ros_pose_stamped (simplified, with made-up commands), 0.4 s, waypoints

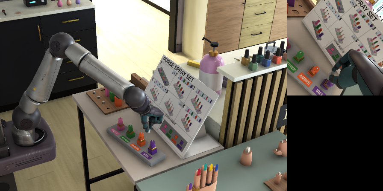R 505 -248 133, -1 0 -100, 90 43 -1, 2, tips 15 33 124, 16 57 126, 7 44 67, -10 41 59, -21 40 54. Base. Camera -84 -1344 1033, 39 76 -51, 89 -45 1
pose: {position: {x: 0.5053, y: -0.2476, z: 0.1332}, orientation: {x: -0.534, y: -0.846, z: 0.002, w: 0.005}}
gripper: {position: 0.0023}
thumb: {thumb_x: 0.0148, thumb_y: 0.0334, thumb_z: 0.1243}
index: {index_x: 0.0158, index_y: 0.0569, index_z: 0.1260}
middle: {middle_x: 0.0066, middle_y: 0.0444, middle_z: 0.0669}
ring: {ring_x: -0.0095, ring_y: 0.0408, ring_z: 0.0592}
little: {little_x: -0.0214, little_y: 0.0402, little_z: 0.0536}
base: {forward: 0.0000, left: 0.0000, turn_left: 0.000}

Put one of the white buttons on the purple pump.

pose: {position: {x: 0.5074, y: -0.2799, z: 0.1216}, orientation: {x: -0.534, y: -0.846, z: 0.002, w: 0.001}}
gripper: {position: 0.0000}
thumb: {thumb_x: 0.0150, thumb_y: 0.0400, thumb_z: 0.1226}
index: {index_x: 0.0169, index_y: 0.0500, index_z: 0.1239}
middle: {middle_x: 0.0066, middle_y: 0.0443, middle_z: 0.0667}
ring: {ring_x: -0.0096, ring_y: 0.0410, ring_z: 0.0591}
little: {little_x: -0.0212, little_y: 0.0402, little_z: 0.0535}
base: {forward: -0.0001, left: 0.0000, turn_left: 0.000}
